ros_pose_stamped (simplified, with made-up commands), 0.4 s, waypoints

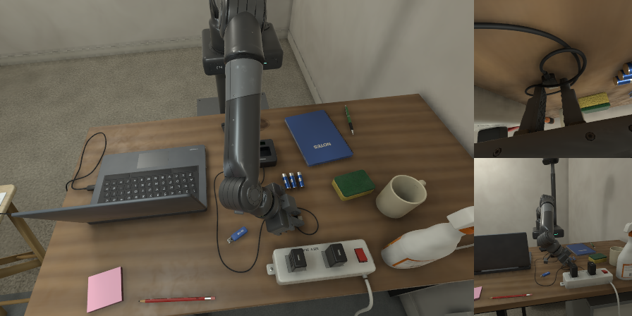R 815 111 16, 0 65 -76, -100 -1 -1, 21. Camera 1048 -45 632, -59 2 -81, 10 99 -4
pose: {position: {x: 0.8151, y: 0.1113, z: 0.0157}, orientation: {x: -0.668, y: 0.659, z: 0.242, w: 0.245}}
gripper: {position: 0.0212}

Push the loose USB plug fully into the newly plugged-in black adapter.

pose: {position: {x: 0.8149, y: 0.0993, z: 0.0155}, orientation: {x: -0.666, y: 0.663, z: 0.239, w: 0.243}}
gripper: {position: 0.0003}
